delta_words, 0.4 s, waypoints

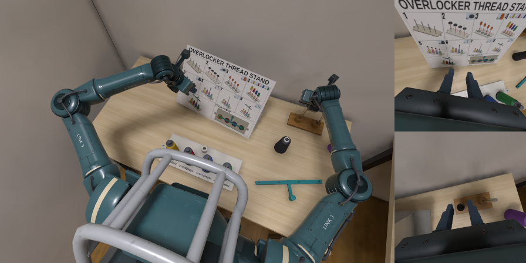R 439 798 510, 20 89 42, 91 -1 -41, 32. L -60 692 530, 35 88 31, 66 0 -75, 29. Base. Camera 963, -5 90 44, 100 5 0

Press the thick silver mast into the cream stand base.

R down 10 tipaway 0 close 32 L right 0 B500500500
